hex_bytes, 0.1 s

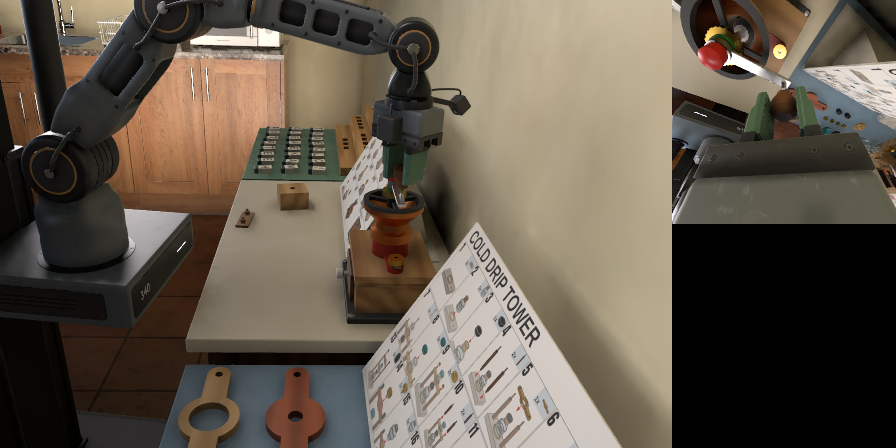R 112 282 832, 0 100 2, 66 1 -75, 29. Base. Camera 547, 1 41 91, 100 -3 0

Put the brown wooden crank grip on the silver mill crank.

801800825800800800FFF800800800
